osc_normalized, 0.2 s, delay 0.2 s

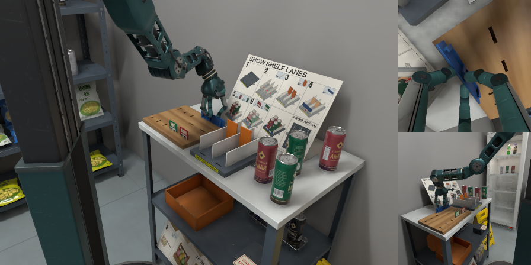R 361 398 52, -1 0 -100, -90 44 0, 22, tips 0 -24 153, 7 4 147, -21 12 153. Base. Camera 190 -748 600, 9 87 -48, 100 -9 2

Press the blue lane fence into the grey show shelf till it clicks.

[-0.001, 0.000, 0.066, 0.000, 0.000, 0.000, 0.76, 0.000, 0.000, 0.000, 0.000, 0.000, 0.000, 0.000, 0.000, 0.000, 0.000, 0.000, 0.000]
